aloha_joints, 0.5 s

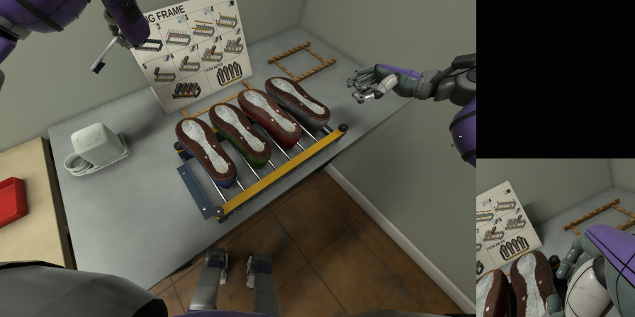R joints 52 53 -21 79 107 -62 7, 544 -261 192, -13 81 -57, 99 12 -5, 13, tips 17 27 107, 17 67 108, 6 44 74, -10 40 66. L joints 98 47 -62 89 56 -104 -83, 574 353 288, 44 74 -51, 13 51 85, 0, tips 16 -38 124, 21 -53 125, 4 -52 125, -12 -50 121. Torso joints 468. Base. Head 6 63. Camera 131 6 536, 45 5 -89, 10 -100 0
[1.707, 0.823, -1.075, 1.554, 0.983, -1.811, -1.455, 0.00, 0.016, -0.038, 0.124, 0.021, -0.053, 0.125, 0.004, -0.052, 0.125, -0.012, -0.050, 0.121, 0.912, 0.917, -0.375, 1.372, 1.870, -1.075, 0.122, 0.13, 0.017, 0.027, 0.107, 0.017, 0.067, 0.108, 0.006, 0.044, 0.074, -0.010, 0.040, 0.066, 0.468, 0.000, 0.000, 0.000, 0.100, 1.099]

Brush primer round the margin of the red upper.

[1.704, 0.758, -1.063, 1.618, 1.060, -1.708, -1.675, 0.00, 0.017, -0.073, 0.106, 0.019, -0.029, 0.112, 0.004, -0.045, 0.121, -0.012, -0.045, 0.118, 0.911, 0.917, -0.375, 1.372, 1.870, -1.075, 0.122, 0.13, 0.017, 0.027, 0.107, 0.017, 0.067, 0.108, 0.006, 0.044, 0.074, -0.010, 0.040, 0.066, 0.468, 0.000, 0.000, 0.000, 0.100, 1.098]
